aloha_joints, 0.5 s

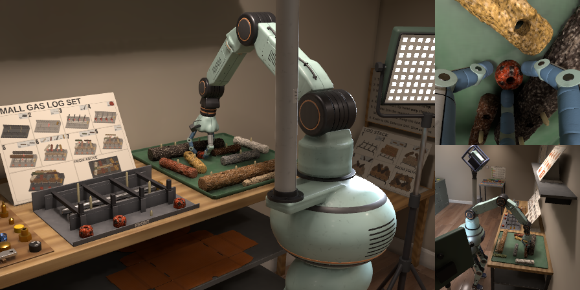R joints 8 49 84 7 37 -1, 599 -68 27, 11 5 -99, 97 -22 10, 39, tips 0 -28 147, 24 14 146, -24 13 147. Torso joints 317. Base. Camera -848 1095 636, 73 -62 -30, -64 -77 3
[0.138, 0.860, 1.464, 0.125, 0.641, -0.011, 0.28, 0.000, -0.028, 0.147, 0.024, 0.014, 0.146, -0.024, 0.013, 0.147, 0.317, 0.000, 0.000, 0.000]

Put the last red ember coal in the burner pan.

[0.138, 0.861, 1.463, 0.124, 0.641, -0.009, 0.11, 0.000, -0.017, 0.144, 0.013, 0.008, 0.143, -0.012, 0.007, 0.143, 0.317, 0.000, 0.000, 0.000]
